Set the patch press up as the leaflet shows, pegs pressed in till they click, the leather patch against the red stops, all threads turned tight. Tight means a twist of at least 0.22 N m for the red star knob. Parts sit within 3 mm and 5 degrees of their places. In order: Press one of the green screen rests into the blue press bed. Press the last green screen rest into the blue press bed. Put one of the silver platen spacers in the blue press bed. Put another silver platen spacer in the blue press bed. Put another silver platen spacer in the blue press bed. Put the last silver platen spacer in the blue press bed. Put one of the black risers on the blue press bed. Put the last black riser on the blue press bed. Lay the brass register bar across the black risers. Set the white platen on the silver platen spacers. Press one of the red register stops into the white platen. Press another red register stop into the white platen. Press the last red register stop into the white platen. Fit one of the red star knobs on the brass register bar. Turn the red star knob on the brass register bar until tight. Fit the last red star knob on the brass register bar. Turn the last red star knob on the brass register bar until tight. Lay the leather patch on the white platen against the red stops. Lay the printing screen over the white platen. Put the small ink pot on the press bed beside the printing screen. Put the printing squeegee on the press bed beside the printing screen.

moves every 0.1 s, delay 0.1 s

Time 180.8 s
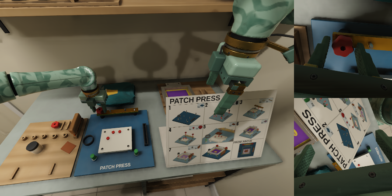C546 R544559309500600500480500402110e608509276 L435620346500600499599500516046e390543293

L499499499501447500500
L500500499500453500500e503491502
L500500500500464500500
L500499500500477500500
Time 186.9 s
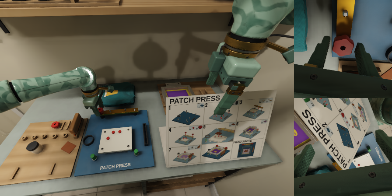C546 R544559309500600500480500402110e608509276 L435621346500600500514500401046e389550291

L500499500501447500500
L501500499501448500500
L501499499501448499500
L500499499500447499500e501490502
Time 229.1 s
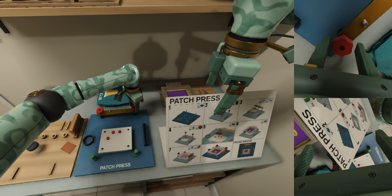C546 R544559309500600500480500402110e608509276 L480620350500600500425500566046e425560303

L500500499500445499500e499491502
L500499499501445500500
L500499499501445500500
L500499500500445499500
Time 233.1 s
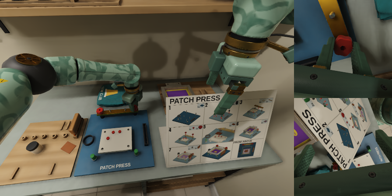C546 R544559309500600500480500402110e608509276 L480620350501600500561499579030e427539306

L500500500500556501500
L500500500500555501500
L500500500500555501500
L500500500500555501500
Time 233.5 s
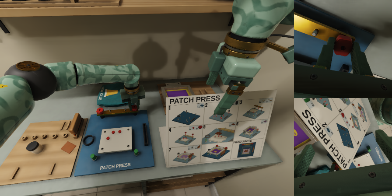C546 R544559309500600500480500402110e608509276 L480620350501600500600499509030e426544306

L500499500500556501500
L500499500500555501500
L499499500500555502500e500506499
L499499500500555502500
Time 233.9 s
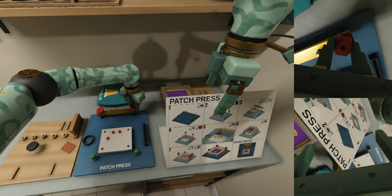C546 R544559309500600500480500402110e608509276 L480620350502600500574498432030e424548305

L500499501500555502500
L500499501501555501500
L499499501501555501500
L499499501501555501500
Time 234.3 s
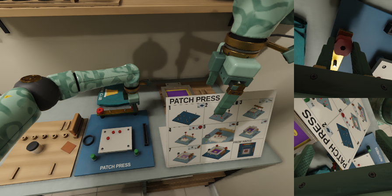C546 R544559309500600500480500402110e608509276 L480620350501600499500499400030e424552305

L499499501501555501500
L499499501501555501500e501504500
L499499501501555501500
L499499501501555501500
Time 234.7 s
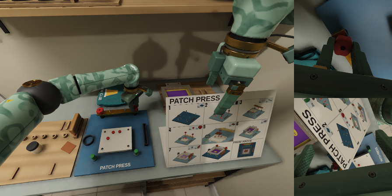C546 R544559309500600500480500402110e608509276 L480620350501600499427500432030e424555304

L499499501501555501500
L499499501501556501500
L499499501501556501500
L499499501501555501500
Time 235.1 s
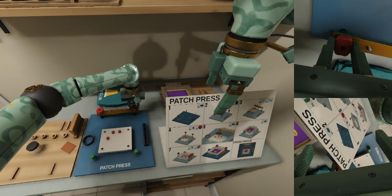C546 R544559309500600500480500402110e608509276 L480620350501600499400501509030e424559303

L499499501501555501500
L499499501501555501500
L499499501501555501500
L499499501501554501500
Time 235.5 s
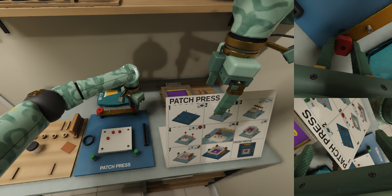C546 R544559309500600500480500402110e608509276 L480620350501600499439501579030e424562303

L499499501501544501500e501501500
L499499501501533501517
L499499501501518501500
L500499500
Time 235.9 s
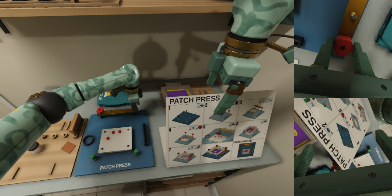C546 R544559309500600500480500402110e608509276 L480620350501600500484500599047e425563302

L501500499500501500500
L500500499500499500500
L500500499500486500500
L500499499500470500500
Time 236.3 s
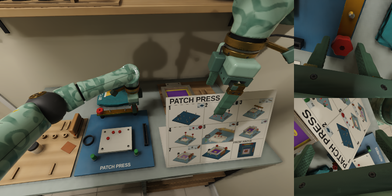C546 R544559309500600500480500402110e608509276 L480621350501600500477500597047e425563302

L500499500501457500500
L500499500501449500500
L500499499501446499500
L500499499500445499500
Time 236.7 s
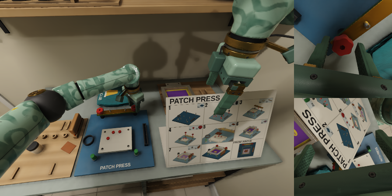C546 R544559309500600500480500402110e608509276 L480620350501600500419500558047e424561303

L500500499500445500500e500491503
L501499500500446500500
L500499500501446500500
L500499500501445499500
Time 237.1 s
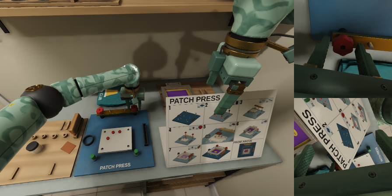C546 R544559309500600500480500402110e608509276 L480620350500600500402500480047e424557304

L500500499501445499500
L500499499500445500500e501490502
L500499500500446500500
L500499500500446499500
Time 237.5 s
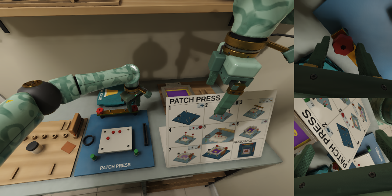C546 R544559309500600500480500402110e608509276 L480620350500600500448500415047e424554305

L500499499500445499500
L500499499500445500500
L500500499500445500500e502489502
L500499500501446500500
